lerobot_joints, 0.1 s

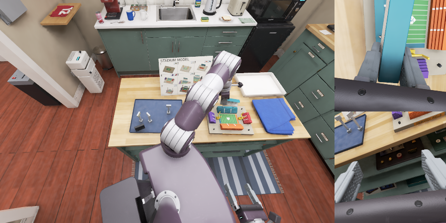R joints 32 53 24 139 -86 -63 153, 251 -88 194, 29 87 -39, 90 -38 -19, 94. L joints 29 59 7 77 33 38 91, 526 360 143, 23 -25 -94, -56 -83 8, 32. Torso joints 838. Base. Head 67 60. Camera -48 45 862, 20 47 -86, 92 -38 0
{"right_j1.pos": 31.6, "right_j2.pos": 53.4, "right_j3.pos": 23.6, "right_j4.pos": 139.0, "right_j5.pos": -85.8, "right_j6.pos": -63.1, "right_j7.pos": 152.6, "right_grip.pos": 100, "left_j1.pos": 29.3, "left_j2.pos": 58.9, "left_j3.pos": 7.2, "left_j4.pos": 76.9, "left_j5.pos": 33.3, "left_j6.pos": 37.6, "left_j7.pos": 90.7, "left_grip.pos": 34, "t1.pos": 838.2, "forward.pos": 0.0, "left.pos": 0.0, "turn_left.pos": 0.0, "pan.pos": 67.4, "tilt.pos": 59.9}

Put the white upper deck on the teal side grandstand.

{"right_j1.pos": 31.5, "right_j2.pos": 53.4, "right_j3.pos": 23.6, "right_j4.pos": 139.0, "right_j5.pos": -85.8, "right_j6.pos": -63.2, "right_j7.pos": 152.6, "right_grip.pos": 100, "left_j1.pos": 27.3, "left_j2.pos": 64.4, "left_j3.pos": 6.3, "left_j4.pos": 72.2, "left_j5.pos": 35.0, "left_j6.pos": 33.6, "left_j7.pos": 100.0, "left_grip.pos": 23, "t1.pos": 838.2, "forward.pos": 0.2, "left.pos": 0.0, "turn_left.pos": 0.0, "pan.pos": 67.3, "tilt.pos": 59.9}
